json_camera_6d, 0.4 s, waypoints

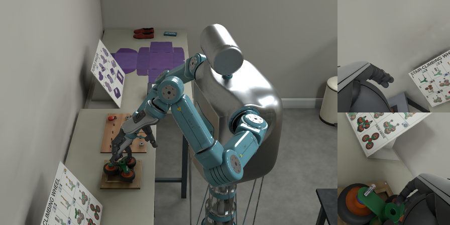R -218 237 2052, 1 85 53, -85 28 -45, 16, tips 17 25 107, 17 68 108, 7 44 63. L -99 105 1317, 0 82 58, 96 -16 24, 96, tips 15 12 123, 21 -106 124, 4 -106 125. Base. Camera 1437, 0 -82 -58
{"right": {"position": [-0.218, 0.237, 2.052], "rotation": [0.528, 0.444, -0.724, -0.849, 0.282, -0.446], "gripper": 0.016, "thumb": [0.017, 0.025, 0.107], "index": [0.017, 0.068, 0.108], "middle": [0.007, 0.044, 0.063]}, "left": {"position": [-0.099, 0.105, 1.317], "rotation": [-0.290, -0.552, 0.781, 0.957, -0.164, 0.240], "gripper": 0.096, "thumb": [0.015, 0.012, 0.123], "index": [0.021, -0.106, 0.124], "middle": [0.004, -0.106, 0.125]}, "base": [0.000, 0.000, 0.000]}

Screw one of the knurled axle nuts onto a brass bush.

{"right": {"position": [-0.218, 0.205, 2.029], "rotation": [0.528, 0.444, -0.724, -0.849, 0.281, -0.447], "gripper": 0.022, "thumb": [0.017, 0.021, 0.107], "index": [0.016, 0.072, 0.108], "middle": [0.007, 0.044, 0.070]}, "left": {"position": [-0.099, 0.105, 1.317], "rotation": [-0.291, -0.552, 0.781, 0.957, -0.164, 0.240], "gripper": 0.096, "thumb": [0.015, 0.012, 0.123], "index": [0.021, -0.106, 0.124], "middle": [0.004, -0.106, 0.125]}, "base": [0.000, 0.000, 0.000]}
